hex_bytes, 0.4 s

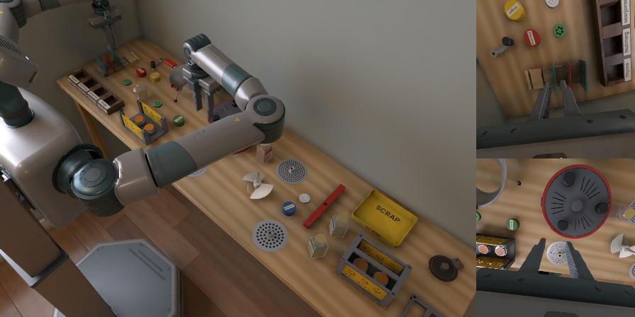R -120 935 970, 0 100 0, 72 0 -69, 46. L -560 1006 1456, 0 100 0, -77 0 -64, 22. Base. Camera 1117, 0 78 63, 100 0 0

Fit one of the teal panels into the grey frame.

800800800800800800A338038009A57E67F481CD3B800800800
